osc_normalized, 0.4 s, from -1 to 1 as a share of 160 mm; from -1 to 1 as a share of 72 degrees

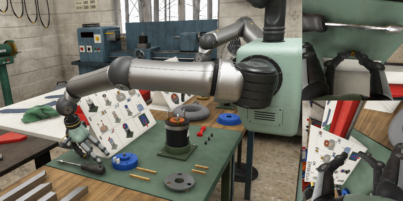R 554 -259 203, 78 -3 -62, -55 -52 -66, 25, tips 0 -22 145, 23 101 131, 0 20 147, -23 100 132. L 713 208 19, 1 -26 -97, 100 0 1, 9, tips 0 15 145, 23 -99 132, 0 -12 147, -23 -102 129. Base. Camera -50 987 543, 47 -84 -28, -88 -48 -5

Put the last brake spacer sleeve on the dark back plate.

[0.000, 0.000, 0.000, 0.000, 0.000, 0.000, 0.61, 0.000, 0.000, 0.000, 0.000, 0.000, 0.000, 0.000, 0.000, 0.000, 0.000, 0.000, 0.000, -0.005, 0.004, 0.089, 0.000, 0.002, 0.000, 1.00, 0.000, -0.026, -0.016, 0.000, 0.062, 0.053, 0.000, 0.043, -0.026, 0.000, 0.044, 0.040, 0.000, 0.000, 0.000]
